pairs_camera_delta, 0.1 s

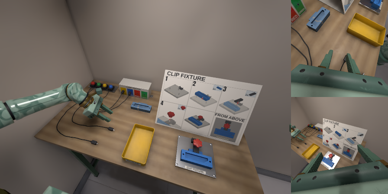R 382 50 270, -27 -15 95, 92 -32 21, 110. L -193 100 637, 62 59 52, -2 67 -74, 42. Base. Head 16 43. Camera 580, 0 -73 -68

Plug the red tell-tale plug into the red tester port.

R: position x=+0 y=+0 z=+0 | L: position x=-10 y=+19 z=-12 rotation rx=+0.0 ry=+7.1 rz=+5.3
